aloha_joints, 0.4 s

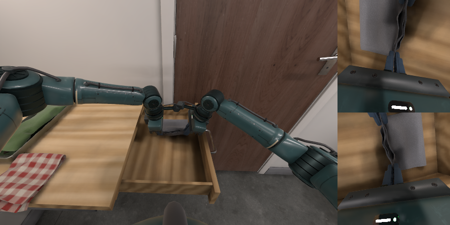R joints 59 27 -59 91 64 -82 -39, 531 -61 751, 20 33 -92, 98 0 21, 4. L joints 98 21 -112 88 89 -62 -22, 528 57 750, 20 -9 -98, -98 0 -20, 4. Torso joints 240. Base. Head 2 38. Camera 115 3 1180, 79 3 -61, 4 -100 0
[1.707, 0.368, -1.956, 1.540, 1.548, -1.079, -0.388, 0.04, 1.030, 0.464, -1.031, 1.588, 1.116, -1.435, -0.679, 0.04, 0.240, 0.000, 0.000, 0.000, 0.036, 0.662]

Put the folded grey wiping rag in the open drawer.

[1.704, 0.374, -1.959, 1.558, 1.540, -1.078, -0.374, 0.04, 1.018, 0.471, -1.034, 1.607, 1.112, -1.436, -0.669, 0.04, 0.240, 0.000, 0.000, 0.000, 0.037, 0.662]
